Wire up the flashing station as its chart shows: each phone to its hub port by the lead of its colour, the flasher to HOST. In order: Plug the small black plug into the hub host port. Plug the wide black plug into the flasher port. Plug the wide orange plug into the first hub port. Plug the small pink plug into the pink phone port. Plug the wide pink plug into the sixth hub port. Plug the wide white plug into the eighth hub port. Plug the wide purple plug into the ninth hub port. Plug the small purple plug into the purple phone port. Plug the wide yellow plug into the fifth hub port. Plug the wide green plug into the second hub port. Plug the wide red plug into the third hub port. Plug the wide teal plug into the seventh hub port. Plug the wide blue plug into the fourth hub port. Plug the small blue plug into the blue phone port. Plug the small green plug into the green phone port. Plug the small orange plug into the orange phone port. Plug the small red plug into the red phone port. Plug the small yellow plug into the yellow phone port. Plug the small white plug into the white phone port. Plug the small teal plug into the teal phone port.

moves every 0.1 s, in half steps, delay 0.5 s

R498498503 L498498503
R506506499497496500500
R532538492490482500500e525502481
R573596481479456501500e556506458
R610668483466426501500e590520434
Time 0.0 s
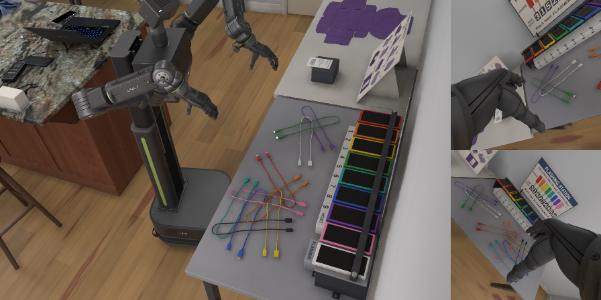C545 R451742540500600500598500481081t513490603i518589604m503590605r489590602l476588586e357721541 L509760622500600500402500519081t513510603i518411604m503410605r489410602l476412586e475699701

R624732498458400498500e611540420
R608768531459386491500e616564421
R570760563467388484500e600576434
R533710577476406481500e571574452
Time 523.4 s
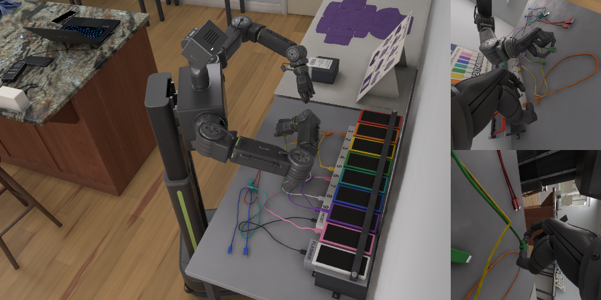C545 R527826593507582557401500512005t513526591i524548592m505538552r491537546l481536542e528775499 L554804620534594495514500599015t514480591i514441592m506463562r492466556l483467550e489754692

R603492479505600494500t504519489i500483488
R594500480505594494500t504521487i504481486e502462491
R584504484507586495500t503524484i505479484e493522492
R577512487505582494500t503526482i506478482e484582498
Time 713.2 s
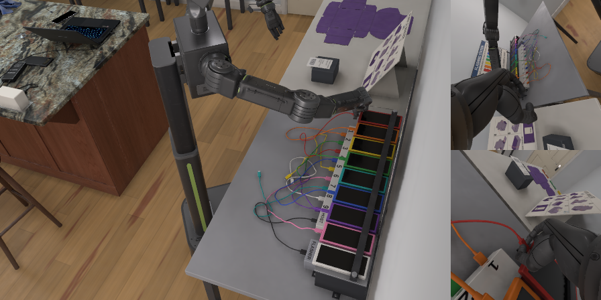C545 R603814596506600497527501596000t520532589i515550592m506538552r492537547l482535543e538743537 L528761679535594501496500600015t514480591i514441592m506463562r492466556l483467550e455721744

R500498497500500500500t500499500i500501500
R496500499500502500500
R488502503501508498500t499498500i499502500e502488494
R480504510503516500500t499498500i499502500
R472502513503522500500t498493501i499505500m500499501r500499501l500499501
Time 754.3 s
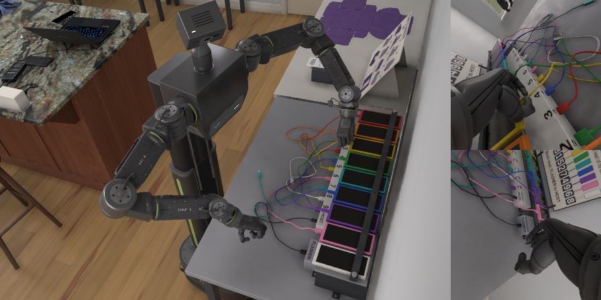C545 R488805449509594467596500528016t514520590i514559591m505537562r492533556l482533550e397729441 L582815558513599494540500592006t515474590i515447591m505464560r492467553l482467547e557734637

L355482493502574501500t500499500
L344504482502586501500e523506470
L342524475502592501500
L350552464502594501500
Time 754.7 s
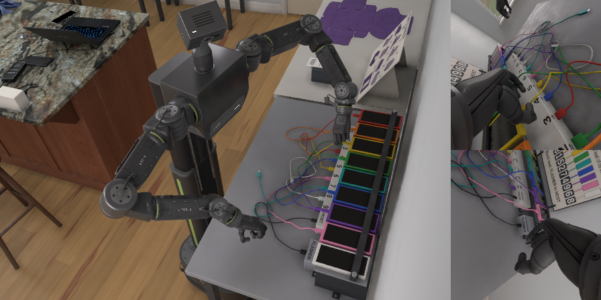C545 R488805449509594467596500528016t514520590i514559591m505537562r492533556l482533550e397729441 L573809560513599493547500588013t514479591i514443592m505464562r492467555l482468550e554731642

L366574461500594503500
L393590464500588503500
L426596475499578502500
L457584487499560502500
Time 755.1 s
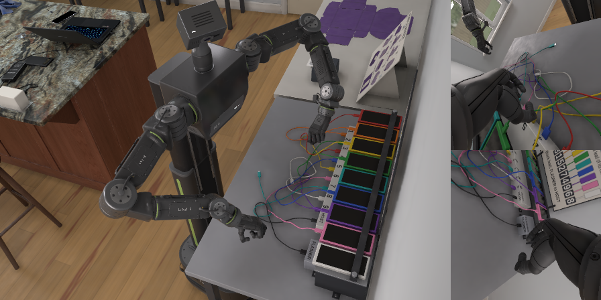C545 R488805449509594467596500528016t514520590i514559591m505537562r492533556l482533550e397729441 L549809557509599489580499560013t514478591i514443592m505463562r492466555l482468550e556732639

L478566496500542500500
L490538500500524500500
L496518502e503506480
hold
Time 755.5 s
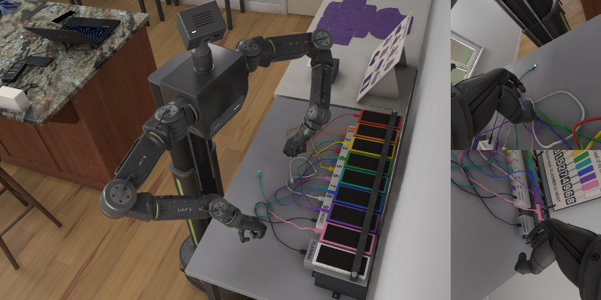C545 R488805449509594467596500528016t514520590i514559591m505537562r492533556l482533550e397729441 L530822551502599487599500513013t514478591i514443592m505463562r492466555l482468550e564742620

hold
hold
hold
L499510502
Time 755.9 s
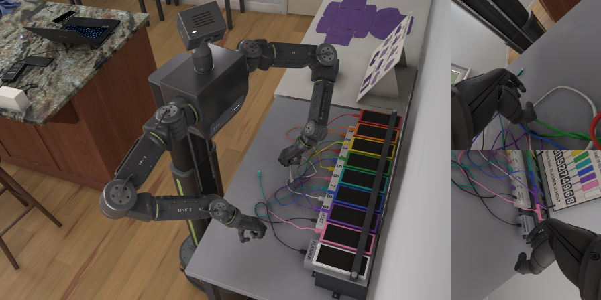C545 R488805449509594467596500528016t514520590i514559591m505537562r492533556l482533550e397729441 L528831550499599487600500494013t514478591i514443592m505463562r492466555l482468550e565747612

L500522503
L499530504
L500534503
L499536502
L499536502
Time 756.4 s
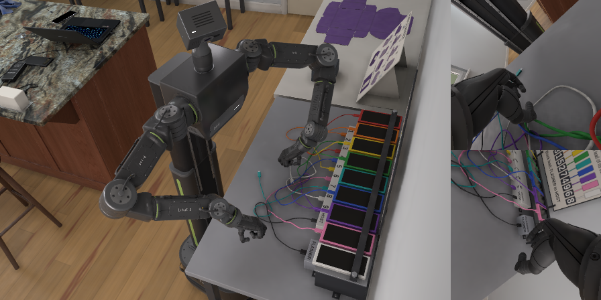C545 R488805449509594467596500528016t514520590i514559591m505537562r492533556l482533550e397729441 L528831550499599486600500494013t514478591i514443592m505463562r492466555l482468550e566747611

L499526502
hold
L499504502
hold
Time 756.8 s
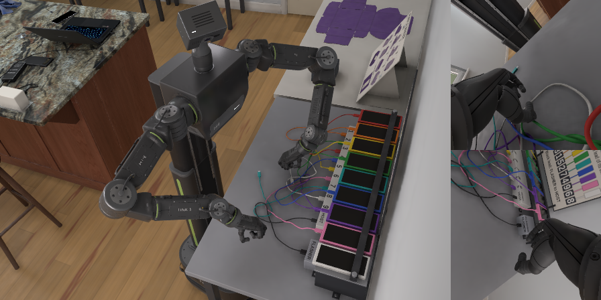C545 R488805449509594467596500528016t514520590i514559591m505537562r492533556l482533550e397729441 L528837550499599487600500494013t514478591i514443592m505463562r492466555l482468550e565750610

hold
Lt501496500i501504501
hold
Li500504501
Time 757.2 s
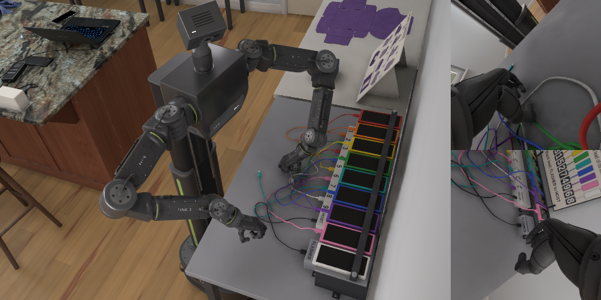C545 R488805449509594467596500528016t514520590i514559591m505537562r492533556l482533550e397729441 L528840550499599486600500494012t514478591i514443591m505463562r492466555l482468550e564752609

Lt500497500i500504501
Li500504501
Li501504501
Lt500498500i500504501
Lt500498500i500504501
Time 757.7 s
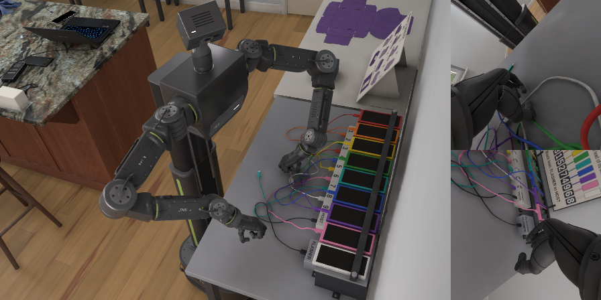C545 R488805449509594467596500528016t514520590i514559591m505537562r492533556l482533550e397729441 L528840550499599487600500494007t515475590i515447591m505463562r492466555l482468550e564752609

Lt500497500i500504501
Lt500497500i500504500
Lt500496500i500504500
Lt500496500
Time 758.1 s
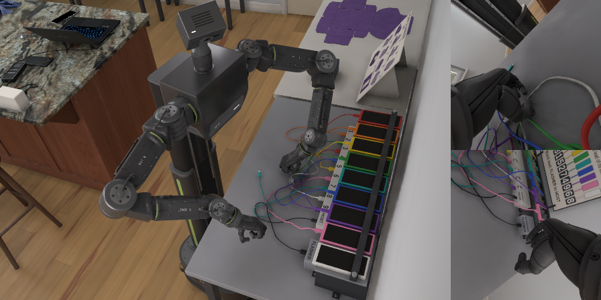C545 R488805449509594467596500528016t514520590i514559591m505537562r492533556l482533550e397729441 L528840550499599487600500494002t515472590i516452591m505463562r492466555l482468550e564752609

Lt500496500i500503500
Lt500496500i500503500
Lt500496500
Lt501497498i501503499
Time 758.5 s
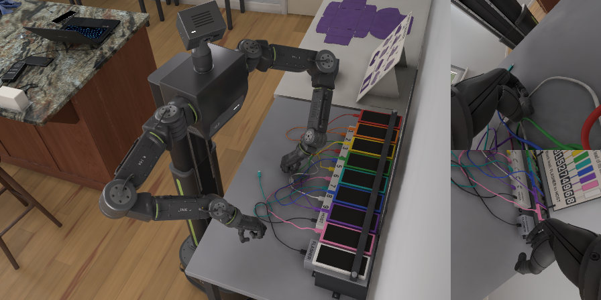C545 R488805449509594467596500528016t514520590i514559591m505537562r492533556l482533550e397729441 L528840550499599487600500494000t515469590i516456591m505463562r492466555l482468550e564752609

Lt501492495i501507495m500500498r500500498l500499499
Lt502487492i503511492m500500497l500500498
Li501512492r500500497
Li499511493m500500497l501500498
Lm500500497r500500498l501500498
Lr500500498
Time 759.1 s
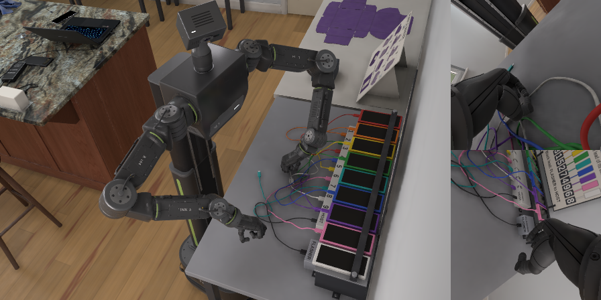C545 R488805449509594467596500528016t514520590i514559591m505537562r492533556l482533550e397729441 L528840550499599486600500494000t515468591i516457592m505463562r492466555l482468550e564752609

Lm500500497r500500498l500500498
Lr500500498l500500498
Lm500500498r499500498
Lm500500498r499500498l500499498
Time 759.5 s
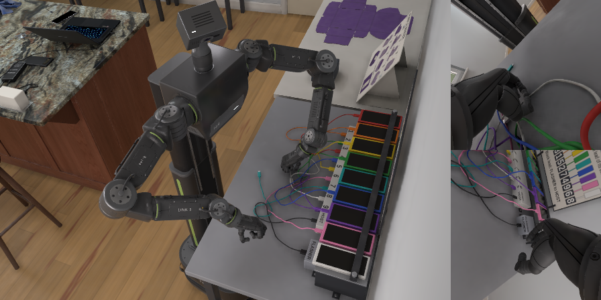C545 R488805449509594467596500528016t514520590i514559591m505537562r492533556l482533550e397729441 L528840550499599486600500494000t514467590i516457591m505463559r492466552l483467547e564752609

Lr500499498
Lm500499498
Lr500499499l500499499
Lr499499499
hold
Lr500499499l500499500
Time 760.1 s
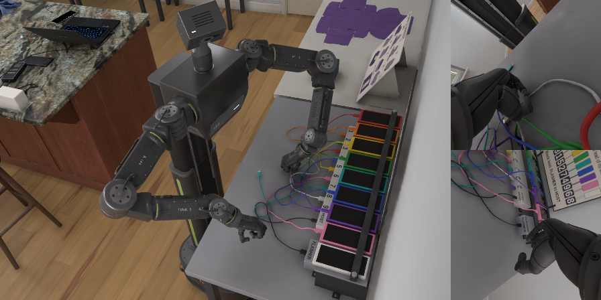C545 R488805449509594467596500528016t514520590i514559591m505537562r492533556l482533550e397729441 L528840550499599487600500494000t514467591i516457591m505463554r492466548l482466544e564752609

L500502503498498499500
L499498512498496499500r500499500
L497496523498490499500
L494492536500486500500
L493492545500480500500t502487492i502512492
L489492553500474500500t502488493i502510493
L487496556500470500500t501492496i501507496
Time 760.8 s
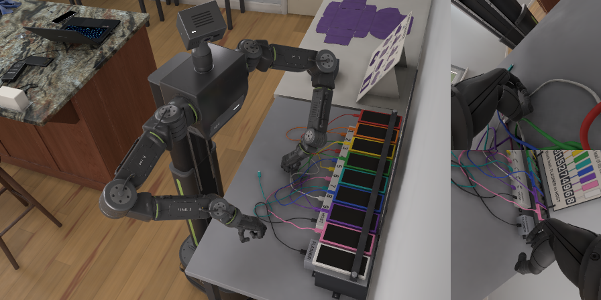C545 R488805449509594467596500528016t514520590i514559591m505537562r492533556l482533550e397729441 L528840551499599486600500494000t514467591i516457591m505462553r492464547l482465543e564752610

L485498554500470500500t501493496i501506496
L484500553499470502500
L479500550499470502500e482482549
L477502548500472500500e481482546
